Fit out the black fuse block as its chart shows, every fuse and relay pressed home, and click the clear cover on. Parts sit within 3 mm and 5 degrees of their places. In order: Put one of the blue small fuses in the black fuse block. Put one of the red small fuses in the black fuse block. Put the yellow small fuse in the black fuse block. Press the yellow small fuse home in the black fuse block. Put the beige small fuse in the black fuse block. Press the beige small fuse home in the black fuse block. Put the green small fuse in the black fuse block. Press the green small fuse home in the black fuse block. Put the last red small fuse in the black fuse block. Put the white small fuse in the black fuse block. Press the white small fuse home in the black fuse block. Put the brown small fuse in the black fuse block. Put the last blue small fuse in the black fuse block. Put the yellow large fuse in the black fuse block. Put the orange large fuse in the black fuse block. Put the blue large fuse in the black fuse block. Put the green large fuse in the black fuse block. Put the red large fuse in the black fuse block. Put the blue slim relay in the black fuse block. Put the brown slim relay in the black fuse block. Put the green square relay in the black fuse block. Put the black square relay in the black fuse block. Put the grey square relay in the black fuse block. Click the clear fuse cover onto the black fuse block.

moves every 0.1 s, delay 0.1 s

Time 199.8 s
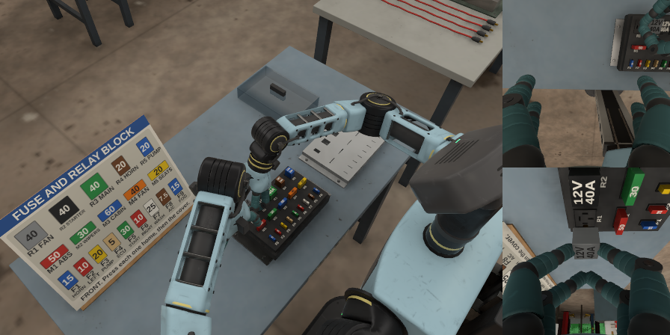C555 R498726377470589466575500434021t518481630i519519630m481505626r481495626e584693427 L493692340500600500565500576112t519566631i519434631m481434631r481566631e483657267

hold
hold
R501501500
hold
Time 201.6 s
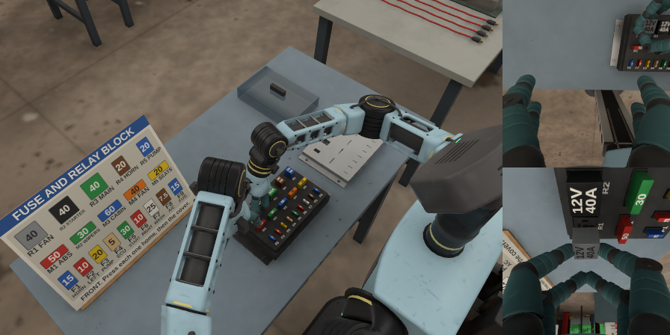C555 R498730377470589466575499434021t518481630i519519630m481505626r481495626e584695426 L493692340500600500565500576112t519566631i519434631m481434631r481566631e483657267

R501506500
R501507500
R502507499
R502507500
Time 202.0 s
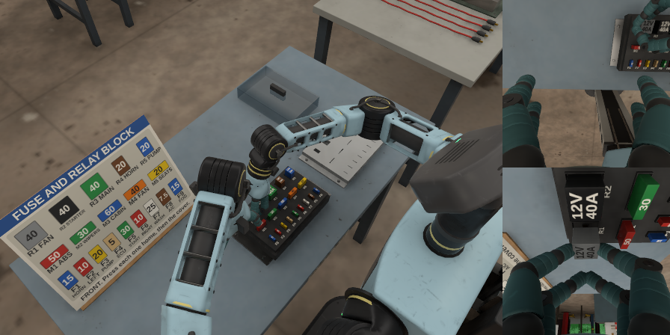C555 R498733377470589465575499434021t518481630i519519630m481505626r481495626e584696426 L493692340500600500565500576112t519566631i519434631m481434631r481566631e483657267

R502507500
R501508500
R501509500
R501510500
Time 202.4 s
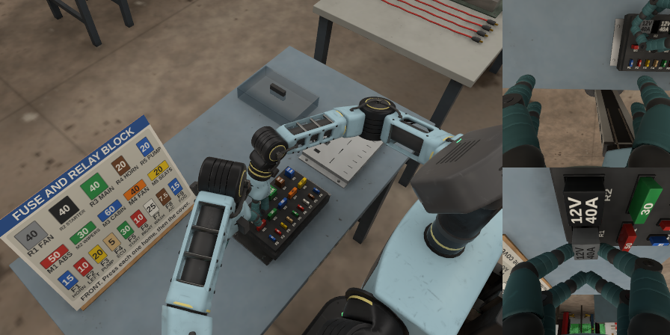C555 R498734377470589466575500434021t518481629i519518630m481505626r481495626e584696426 L494692340500600500565500576112t519566631i519434631m481434631r481566631e483657267

R501510500
hold
hold
hold
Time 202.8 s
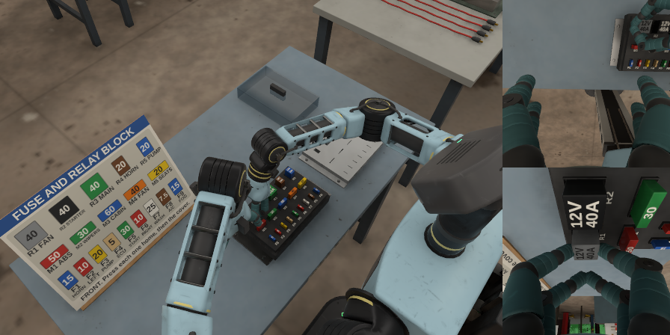C555 R498735377470589466575500434021t518481630i519518630m481505626r481495626e584697426 L494692340500600500565500576112t519566631i519434631m481434631r481566631e483657267

R501503500t500519493i500469484m500481489r500519489
R501501500t500507498i500487495m500492496r500508496
R501500500t500499500i500501500m500501500r500499500
R501498500t500497500i500503500m500503500r500497500
R502493500t500495500i500504500m500505500r500496500
R502487500t500490501i500509501m500516503r500485503
R502478501i500509501m500518504r500483504
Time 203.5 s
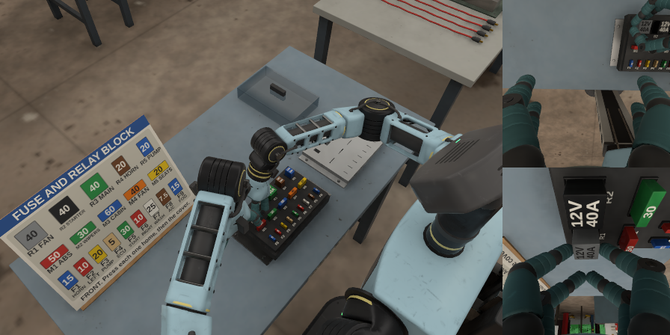C555 R498734377471589466575499434028t518478630i519522630m481508627r481492627e584697426 L493692340500600500565500576112t519566631i519434631m481434631r481566631e483657267

R504471504500501500500t501496501i500506501m500516504r500484504
R509466518500508498500i500502500m500511502r500489502
R514467535500515495500
R520476550500521493500
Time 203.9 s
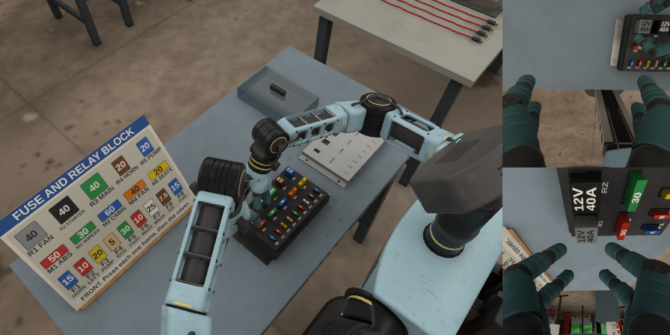C555 R499726379470589466573499432042t519471631i519529631m481525631r481475631e584693427 L493692340500600500565500576112t519566631i519434631m481434631r481566631e483657267

R523486559500523492500m500502500r500498500
R526494563501524491500
R526498565501524491500
R527500566501524491500
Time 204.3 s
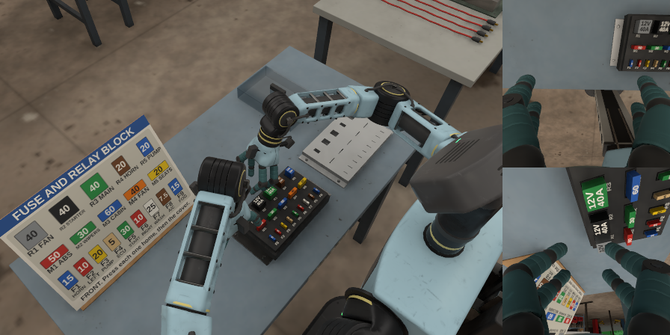C555 R505720397470592474554494416041t519471631i519529631m481528631r481472631e593689433 L494692340500600500565500576112t519566631i519434631m481434631r481566631e483657267

R527501566501524491500
R527501566501524491500
R527501566501524492500
R528501566501525492500
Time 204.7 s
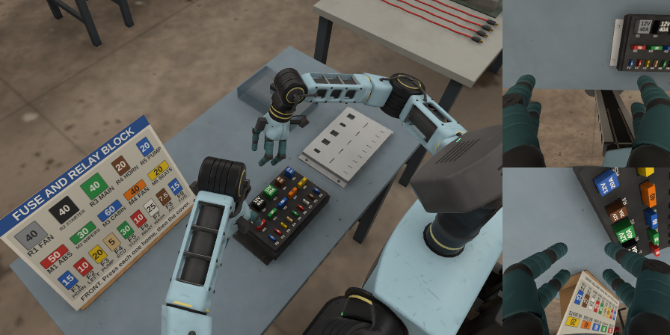C555 R515720422474595483526490404041t519471631i519529631m481529631r481472631e604686438 L494692340500600500565500576112t519566631i519434631m481434631r481566631e483657267

R528501566501525492500
R528501566501525491500
R528501566501524491500
R528501566501524491500
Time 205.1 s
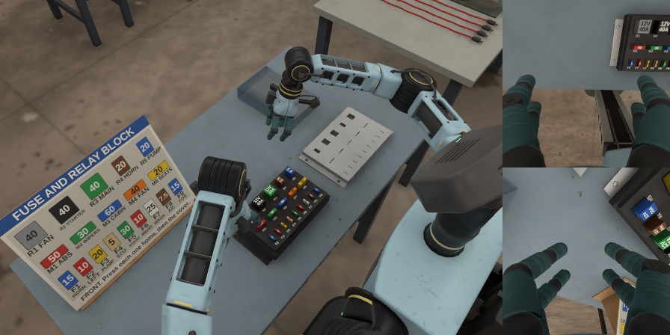C555 R523721444479597490497490401041t519471631i519529631m481529631r481472631e609684440 L494692340500600500565500576112t519566631i519434631m481434631r481566631e483657267

R528501566501524491500
R529502566502524491500
R528505563502524491500
R525509554502524492500
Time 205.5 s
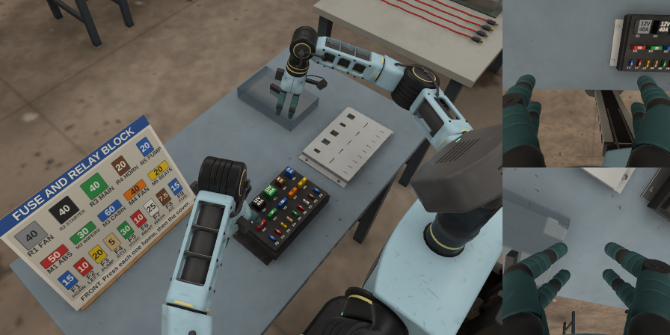C555 R531721464486599495472491404041t519471631i519529631m481529631r481472631e609682440 L494692341500600500565500576112t519566631i519434631m481434631r481566631e483657267

R520513542502524492500
R513516528502525492500
R508516517502523492500
R504511508502517494500
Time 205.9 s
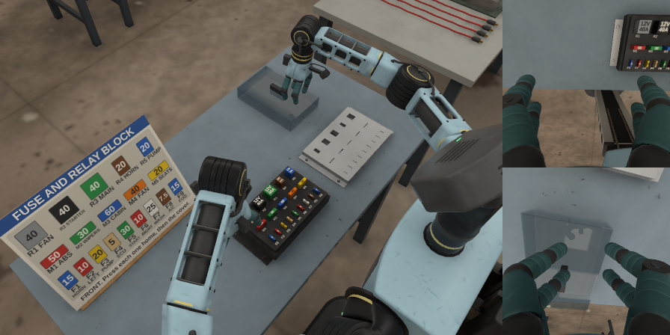C555 R538726480496600498444496417041t519471631i519529631m481529631r481471631e603681438 L494692341500600500565500576112t519566631i519434631m481434631r481566631e483657267

hold
hold
hold
R501500499
